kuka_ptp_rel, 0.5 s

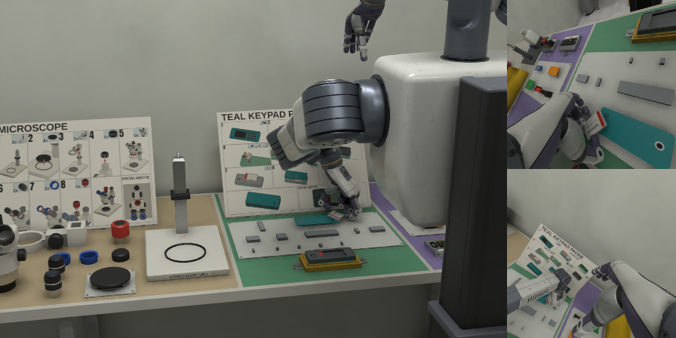R joints 115 15 -84 92 -101 93 -104, 543 29 1251, 0 0 -100, 100 0 0, 96, tips 15 -12 123, 21 106 124, 4 106 125, -13 107 122, -28 104 102. L joints 63 3 -68 35 81 -81 -101, 612 42 795, 17 18 -97, 59 77 25, 26, tips 16 -19 106, 17 -75 107, 6 -44 74, -10 -40 66, -21 -39 59. Torso joints 731. Base. Camera -1024 553 1530, 93 -16 -33, -17 -99 -1

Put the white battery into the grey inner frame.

L: PTP_REL {A1 -0.19, A2 -0.19, A3 0.04, A4 -0.70, A5 -0.08, A6 0.29, A7 -0.57}
L: GRIP(24.7)
L: SET_thumb({thumb_x 0.0, thumb_y -2.1, thumb_z 0.0})
L: SET_index({index_x 0.0, index_y 2.5, index_z 0.0})
